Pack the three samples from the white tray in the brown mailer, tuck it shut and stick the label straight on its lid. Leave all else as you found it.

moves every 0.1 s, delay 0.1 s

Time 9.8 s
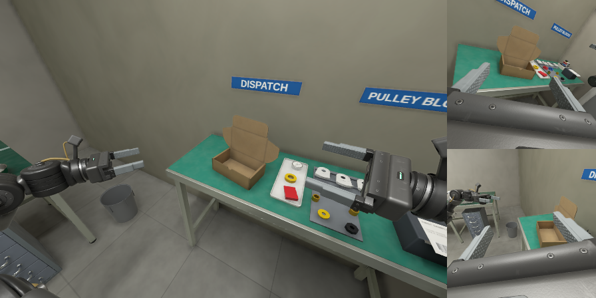C533 R548551316424507564562480576110e631598266 L433575355584507554554484417110e360608270 E518533

hold
E490508
E465527
E434551
E411569
E408572
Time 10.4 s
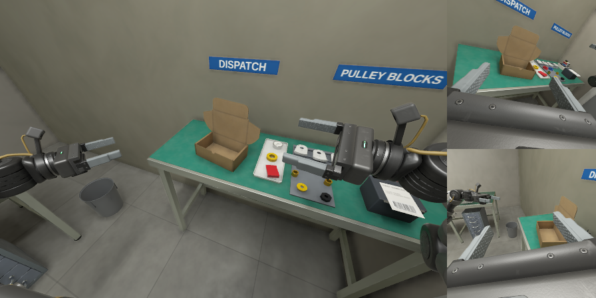C540 R533548324414507551548480585110e623595288 L412572343574507567567484428110e355606247 E509540

E428557
hold
hold
hold
hold
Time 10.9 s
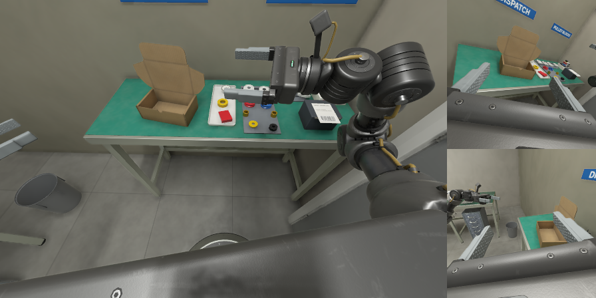C554 R503544333403507523521480596110e600590325 L383567315551507586586484451110e357601206 E491554

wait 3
R500499500 L500499500
R500496500e500497500 L500496500e500497500
R500492500e500492500 L500492500e500492500
R500488500e500488499 L500488500e500488500
R500484500e500484499 L500484500e500484500
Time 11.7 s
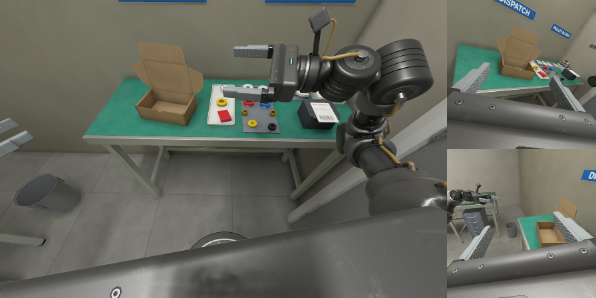C554 R503543333403507523521480596110e600590325 L382567314550507586586484451110e357600206 E491554

R501480500e500480500 L500480500e500480500
R501476499e500476501 L501476500e499477500
R500473499e500472503 L501472499e498475501
R500474500e500473502 L500473499e498476501
R500477500e500477501 L500477500e499478500
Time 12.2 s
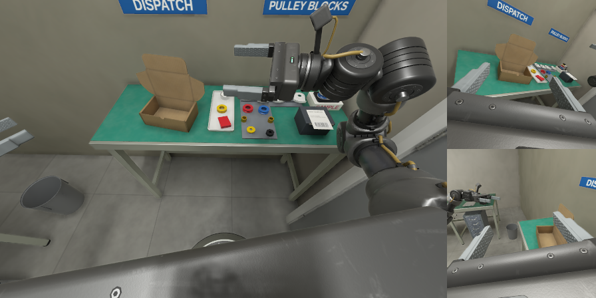C554 R503542333403507522521480596110e600589326 L382566314550507586586484451110e356600206 E491554

R500479500e500479500 L500480500e500479500
R500480500e500481499 L500481500e501480500
R500480500e500480499 L500480500e501479500
R500479500e500479500 L500478500e500478500
R500479500e500479500 L500478500e500478500
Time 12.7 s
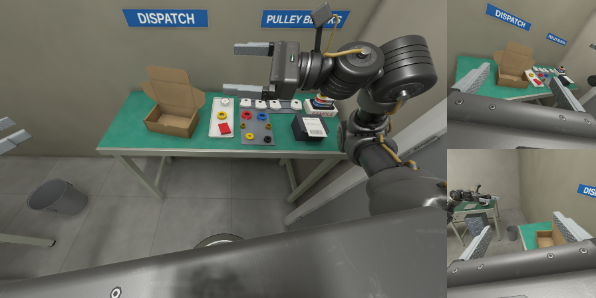C554 R503542333403507523521480596110e600589326 L382566314550507586586484451110e356600206 E491554

R500478500e500478500 L500478500e500478500
R500477500e500477500 L500477500e500478500
R501477500e500478500 L500478500e500478500
R501478500e500478500 L501478500e500478500
R500479500e500479500 L501479500e500479500
